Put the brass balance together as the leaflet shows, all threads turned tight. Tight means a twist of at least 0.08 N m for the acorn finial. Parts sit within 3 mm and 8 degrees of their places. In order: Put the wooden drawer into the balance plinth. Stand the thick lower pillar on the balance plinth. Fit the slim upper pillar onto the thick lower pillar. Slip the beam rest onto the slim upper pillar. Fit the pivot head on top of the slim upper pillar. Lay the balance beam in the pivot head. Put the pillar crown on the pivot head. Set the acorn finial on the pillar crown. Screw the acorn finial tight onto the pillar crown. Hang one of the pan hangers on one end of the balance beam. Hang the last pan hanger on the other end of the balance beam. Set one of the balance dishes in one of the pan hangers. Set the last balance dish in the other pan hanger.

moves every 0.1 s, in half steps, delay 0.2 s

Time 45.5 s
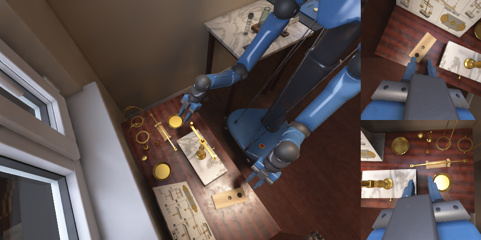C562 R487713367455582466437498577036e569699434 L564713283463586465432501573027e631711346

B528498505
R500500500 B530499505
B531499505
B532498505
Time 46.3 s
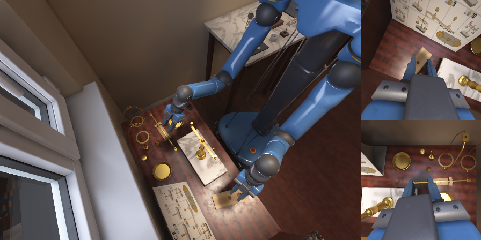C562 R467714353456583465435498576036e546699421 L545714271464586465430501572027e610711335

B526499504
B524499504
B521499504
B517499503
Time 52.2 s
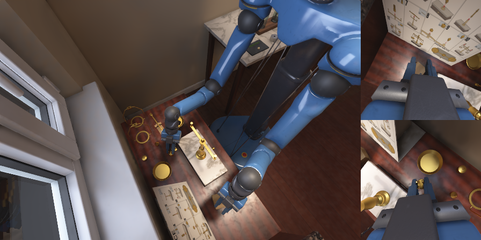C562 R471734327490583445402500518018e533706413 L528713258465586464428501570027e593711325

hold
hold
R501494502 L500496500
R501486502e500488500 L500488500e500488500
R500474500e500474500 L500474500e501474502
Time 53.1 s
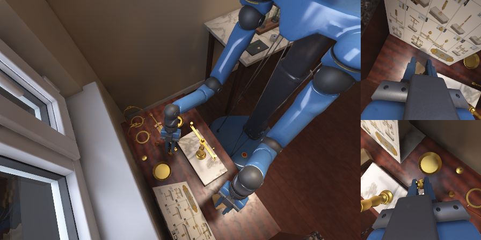C562 R471728327490583445402500519018e533701413 L528707258465586464428501570027e593706325

R500458500e500460500 L500458500e499460498
R502460499e500462500 L500462500e500462500
R502460499e500462500 L501462502e501462502
R501460502e500460500 L501460502e500460500
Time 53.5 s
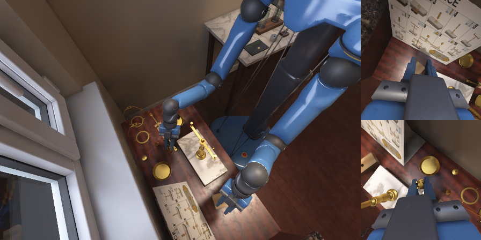C562 R471717327490583445402500519018e532691413 L528696258465586464428501570027e592697324

R501460502e501460502 L501460502e500460500
R501460502e500460500 L500460500e500460500
R500460500e500460500 L500462500e501460502
R500460500e500460500 L502460499e501460502
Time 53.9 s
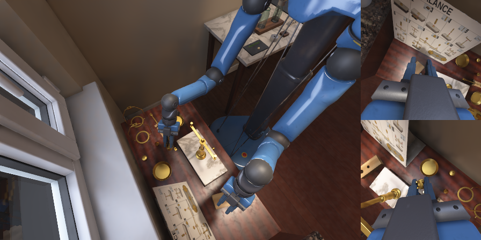C562 R471709327490583445402500519018e532682413 L528689258465586464428501570027e592688324

R500458500e500460500 L502460499e500460500
R501458502e500460500 L500458500e500460500
R501460502e501460502 L501462502e501460502
R501470502e501460502 L501470502e504462505
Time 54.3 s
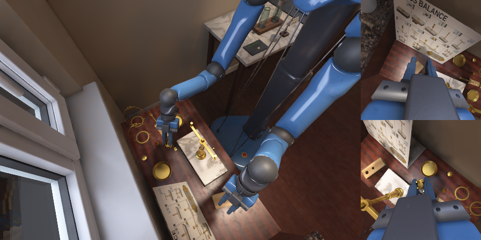C562 R471699327490583445402500519018e532673413 L528679258465586464428501570027e592679324

R500482500e501474502 L501482502e504476505
hold
hold
hold
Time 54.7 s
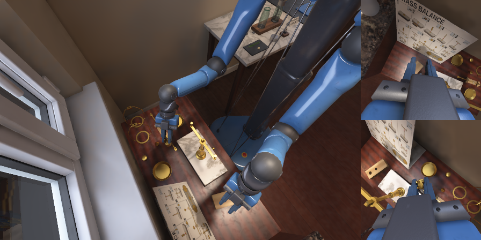C562 R471694327490583445402500518018e533665413 L528674258465586464428501570027e593671325

hold
hold
R522488501500488500500
R547478501500476500500
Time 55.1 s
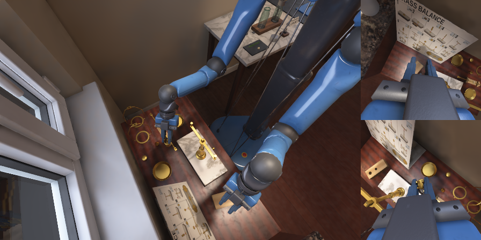C562 R471694327490583445402500519018e533666413 L528674258465587464428501570027e593672325

R575466501500464500500
R599454501500452500500 L502498499
R612446500500444500500
R615446501499442498500
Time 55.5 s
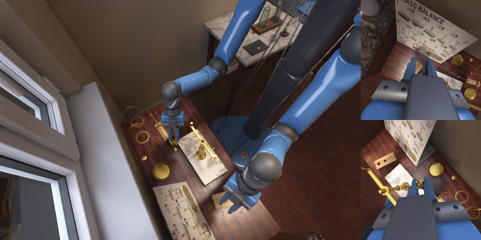C562 R480690327499583444400500502018e535667414 L528674258465586464428501570027e593672325

R611454502499444498500
R600468503499450498500
R564498501499468498500
R526524499500486500500
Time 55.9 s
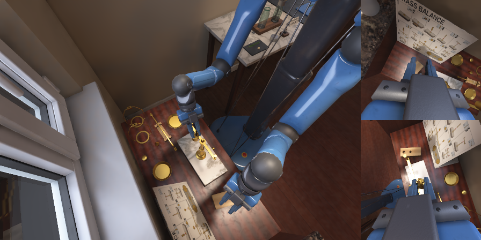C562 R507678328524583449410500457018e538668412 L528674258465586464428501570027e593671325

R506522499
hold
hold
hold
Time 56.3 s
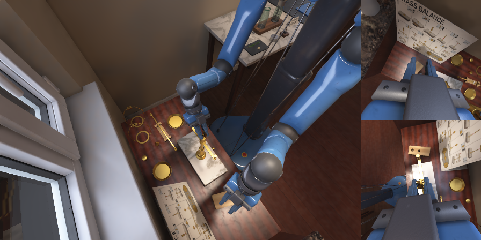C562 R513682327529583452415500448018e540669412 L528674258465586464428501570027e593671325

hold
hold
R501496502
hold
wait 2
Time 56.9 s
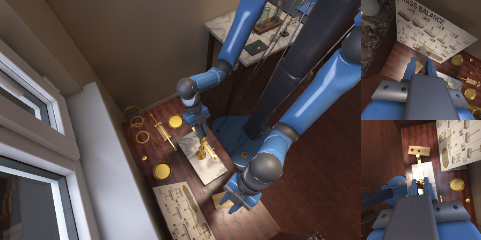C562 R513681328529583452415500448018e541669412 L528674258465586464428501570027e593671325

R501502502
R500506500502500499500
R500510500
R500514500
R501522502
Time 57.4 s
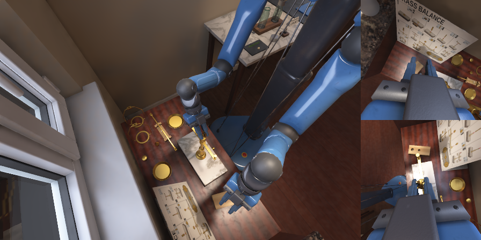C562 R513682328529583453415500448018e541669412 L528674258465586464428501570027e593671325

R503524501
R503524501
R504532498
R503534497
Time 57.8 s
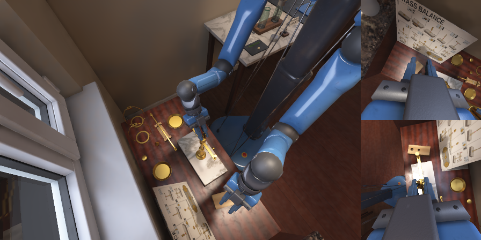C562 R513685328529583452415500448018e541669413 L528673258465586463428501570027e593671325

R503538497
R503542497
R505542496
R505536496
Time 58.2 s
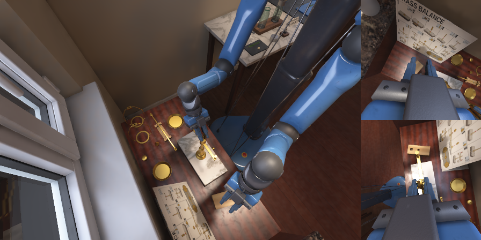C562 R514687327529582451415499448018e542670413 L529673259465586463428501570027e593671325

R504530498
R501518502
R497504503
R499500503
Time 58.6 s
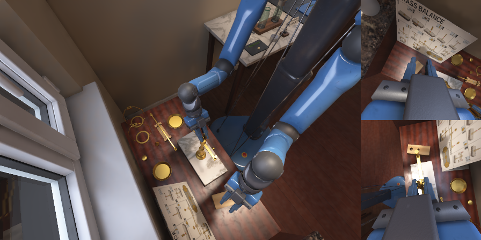C562 R514688327529582451415499448018e542670414 L529673259465586463428501570027e593671325

hold
hold
hold
R501500502
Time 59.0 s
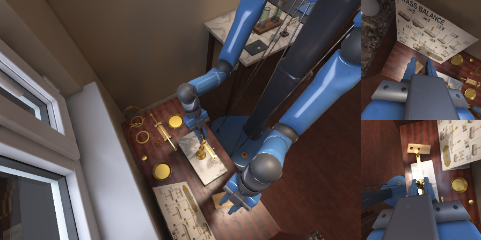C562 R513688327529583452415500448018e542670414 L528674258466587464428501570027e593672325

hold
R500500500502500499516
hold
hold
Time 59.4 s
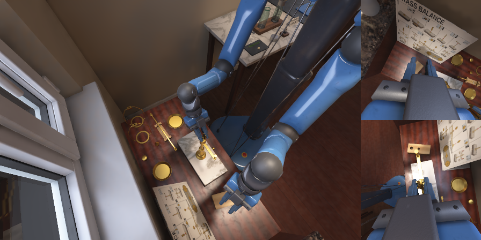C562 R513688328529583452415500448018e542670414 L528673258465586464428501570027e593671325

hold
hold
hold
R498496501
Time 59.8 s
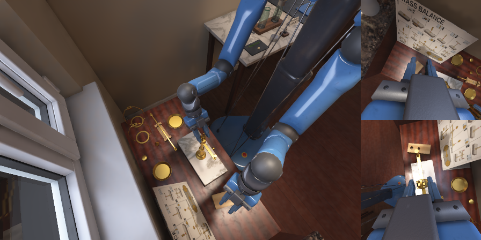C562 R513688328529583453415501448034e542670414 L528673258465586464428501570027e593671325

R494482507
R491466515
R488456521
R481456526
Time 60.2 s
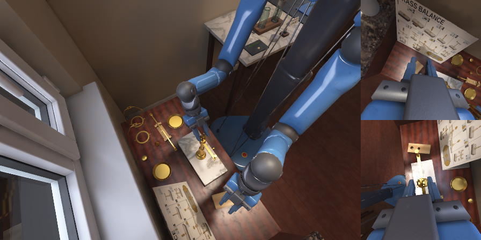C562 R513686329529583453415501448034e541670413 L528674258465586464428501570027e593671325

R460476533
R436502542501500497500
R421526549
R415542550
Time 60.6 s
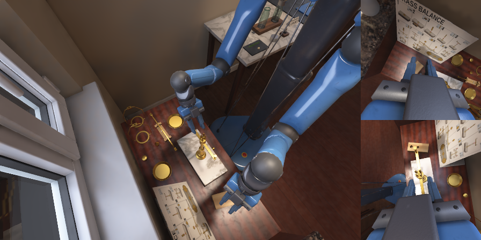C562 R506679335529583453414501448034e538668414 L528673258465586464428501570027e593671325

R412542553
R413534555499498503500
R417526553499496503500
R426522549
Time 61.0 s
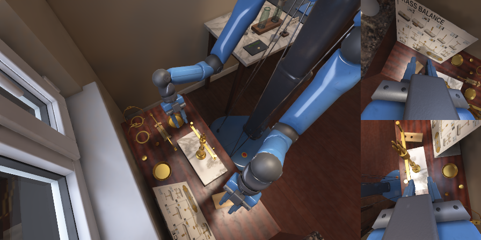C562 R487687347530583453415502448034e530667419 L528674258465586464428501570027e593671325

R445514538499498503500
R465508525
R484504509
R496500502
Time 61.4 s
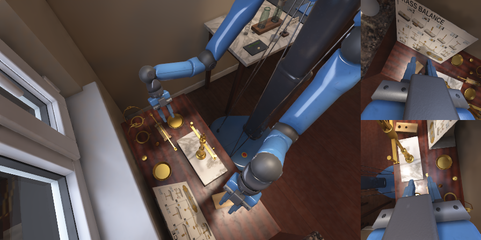C562 R473691356531583453416500446034e522663422 L528673258465586464428501570027e593671325

hold
hold
hold
R501506502 L500506500
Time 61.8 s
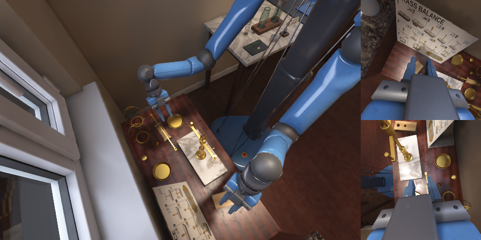C562 R471692357530583453416500446034e521662423 L528673258465586464428501570027e593671325

R501518502e500516500 L500516500e500516500
R500528500e499530498 L501528502e499530498
R502536499e499538498 L501536502e499540498
R501544497e500540500 L500544500e501542502
